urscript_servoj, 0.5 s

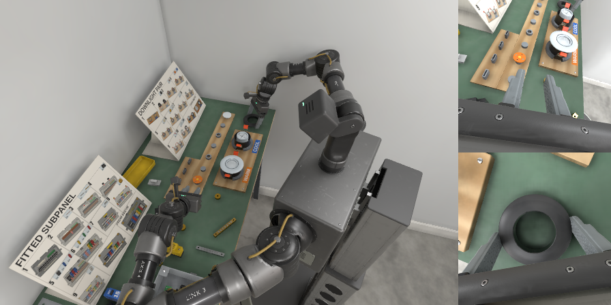R joints 98 65 -115 93 -55 10 69, 532 -457 5, 20 25 -95, 78 -63 0, 102. L joints 82 63 -82 136 -36 -5 -90, 449 144 161, 30 -78 -54, -93 -36 0, 30. Torso joints 707. Base. Camera 5 557 1024, 37 -55 -75, -84 -54 -2
servoj([1.7170, 1.1270, -2.0064, 1.6241, -0.9661, 0.1692, 1.2049]) # right
rq_move(19) # right
servoj([1.4233, 1.0922, -1.4336, 2.3665, -0.6259, -0.0821, -1.5705]) # left
rq_move(186) # left
set_torso([0.707])
set_base([0.000, 0.000, 0.0000])

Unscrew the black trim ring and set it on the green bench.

servoj([1.7095, 1.1264, -2.0063, 1.6227, -0.9575, 0.1647, 1.2030]) # right
rq_move(0) # right
servoj([1.4243, 1.0905, -1.4337, 2.3674, -0.6276, -0.0839, -1.5672]) # left
